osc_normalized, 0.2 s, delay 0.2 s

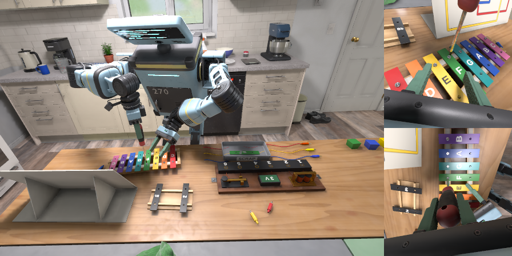R 490 1 212, 0 2 -100, -84 -55 -1, 32. L 432 33 72, 76 -36 -54, -43 -90 0, 60. Base. Camera 1067 397 637, -81 -23 -53, -24 97 -5

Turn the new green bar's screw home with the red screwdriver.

[0.003, 0.004, -0.002, -0.005, -0.005, 0.623, 0.99, 0.000, 0.000, 0.000, 0.000, 0.000, 0.000, -0.09, 0.000, 0.000, 0.000]
